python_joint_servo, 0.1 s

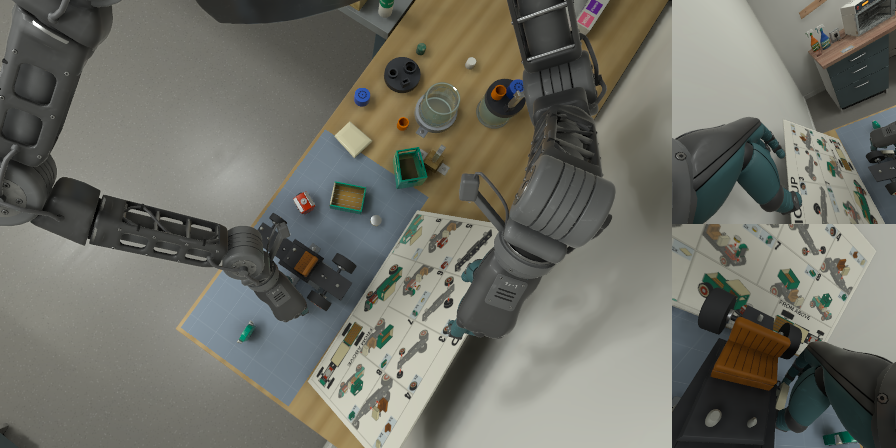R joints 47 51 -94 102 11 -40 69, 456 -179 34, 0 -1 -100, 94 34 0, 22, tips 15 20 124, 15 71 125, 7 43 74, -10 40 65. L joints 44 17 -30 111 39 -99 12, 537 67 406, 0 0 -100, -82 57 0, 35, tips 15 -12 124, 15 -81 125, 7 -44 74, -10 -40 66. Torso joints 580. Base. Camera 492 -100 1040, -16 5 -99, 28 96 1
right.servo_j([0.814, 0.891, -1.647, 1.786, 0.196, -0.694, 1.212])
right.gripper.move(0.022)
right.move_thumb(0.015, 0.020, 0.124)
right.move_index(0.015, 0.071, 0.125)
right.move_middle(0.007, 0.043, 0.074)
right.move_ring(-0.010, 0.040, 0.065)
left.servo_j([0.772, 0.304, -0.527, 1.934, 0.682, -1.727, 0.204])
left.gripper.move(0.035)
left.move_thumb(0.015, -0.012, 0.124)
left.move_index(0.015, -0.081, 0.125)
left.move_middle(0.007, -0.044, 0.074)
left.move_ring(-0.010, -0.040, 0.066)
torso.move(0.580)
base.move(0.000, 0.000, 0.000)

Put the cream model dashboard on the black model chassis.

right.gripper.move(0.006)
right.move_thumb(0.016, 0.037, 0.120)
right.move_index(0.017, 0.055, 0.122)
right.move_middle(0.007, 0.043, 0.071)
right.move_ring(-0.010, 0.040, 0.063)
left.gripper.move(0.036)
left.move_middle(0.007, -0.044, 0.073)
